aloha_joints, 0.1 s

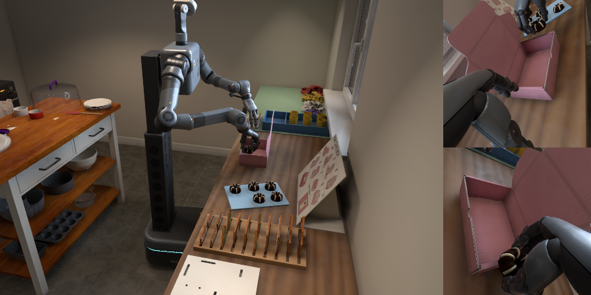R joints -8 51 -22 124 42 -57 -3, 448 -236 112, -4 -5 -100, 78 62 -6, 44, tips 17 15 124, 26 75 124, 6 77 125, -13 41 60. L joints 10 50 -43 128 41 -58 4, 437 89 143, 0 0 -100, -58 82 0, 96, tips 16 13 122, 29 -105 124, 6 -107 125, -13 -40 67. Torso joints 841. Base. Camera 449 -1839 891, -8 90 -44, 99 10 2
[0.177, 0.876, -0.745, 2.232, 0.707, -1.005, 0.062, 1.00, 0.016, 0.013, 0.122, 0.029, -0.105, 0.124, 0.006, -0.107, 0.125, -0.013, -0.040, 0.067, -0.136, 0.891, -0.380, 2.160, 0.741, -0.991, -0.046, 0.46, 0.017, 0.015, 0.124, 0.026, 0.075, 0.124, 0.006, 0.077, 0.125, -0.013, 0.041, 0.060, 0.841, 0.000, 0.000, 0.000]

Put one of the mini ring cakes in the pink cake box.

[0.176, 0.876, -0.744, 2.231, 0.709, -1.004, 0.061, 1.00, 0.017, 0.013, 0.122, 0.029, -0.106, 0.124, 0.006, -0.108, 0.125, -0.013, -0.040, 0.067, -0.038, 0.848, -0.490, 2.114, 0.753, -0.996, -0.113, 0.31, 0.018, 0.020, 0.124, 0.026, 0.073, 0.124, 0.006, 0.075, 0.124, -0.013, 0.041, 0.060, 0.841, 0.000, 0.000, 0.000]
